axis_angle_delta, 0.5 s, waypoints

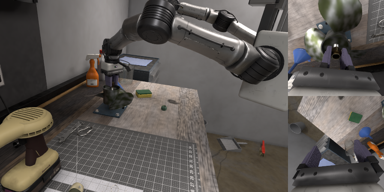R 613 22 380, 0 0 -100, 0 100 0, 94. L 571 464 152, 0 0 -100, -10 99 0, 26. Camera -118 933 438, 64 -66 -38, -69 -72 9

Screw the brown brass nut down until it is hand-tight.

right position: 0.0 0.0 0.0
left position: -0.1 0.1 0.0; rotation: 0.00 0.00 -1.00 62.2; gripper: 2.1
